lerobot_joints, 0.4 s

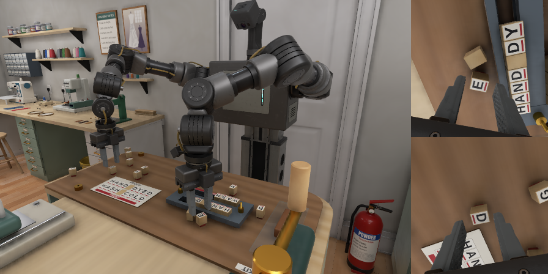R joints 112 36 -127 91 -65 17 58, 568 -340 63, 0 0 -100, -100 9 0, 36. L joints 106 1 -129 63 -61 31 -139, 639 115 61, 0 0 -100, -92 40 0, 36. Torso joints 721. Base. Camera 1103 445 433, -79 -53 -30, -55 84 -2
{"right_j1.pos": 111.6, "right_j2.pos": 35.5, "right_j3.pos": -127.3, "right_j4.pos": 90.6, "right_j5.pos": -65.4, "right_j6.pos": 17.2, "right_j7.pos": 58.5, "right_grip.pos": 33, "left_j1.pos": 106.4, "left_j2.pos": 1.4, "left_j3.pos": -129.1, "left_j4.pos": 63.5, "left_j5.pos": -61.2, "left_j6.pos": 31.4, "left_j7.pos": -139.2, "left_grip.pos": 33, "t1.pos": 721.2, "forward.pos": 0.0, "left.pos": 0.0, "turn_left.pos": 0.0}

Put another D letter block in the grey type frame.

{"right_j1.pos": 111.7, "right_j2.pos": 35.6, "right_j3.pos": -127.3, "right_j4.pos": 90.7, "right_j5.pos": -65.4, "right_j6.pos": 17.2, "right_j7.pos": 58.2, "right_grip.pos": 33, "left_j1.pos": 104.6, "left_j2.pos": 1.3, "left_j3.pos": -129.5, "left_j4.pos": 63.2, "left_j5.pos": -60.1, "left_j6.pos": 30.1, "left_j7.pos": -139.0, "left_grip.pos": 33, "t1.pos": 721.3, "forward.pos": -0.1, "left.pos": 0.0, "turn_left.pos": 0.0}
